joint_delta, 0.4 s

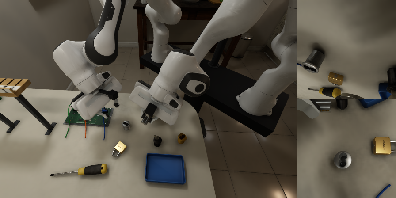R joints 8 41 13 88 33 55 73, 706 -58 905, -15 56 -82, 97 25 0, 52. L joints 52 25 -26 128 -11 0 63, 621 69 892, 50 -9 -86, -28 93 -26, 25. Camera 845 304 1356, -47 -48 -74, -71 70 0

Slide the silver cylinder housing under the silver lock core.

R517500508523507467504500 L142441842567597417532490
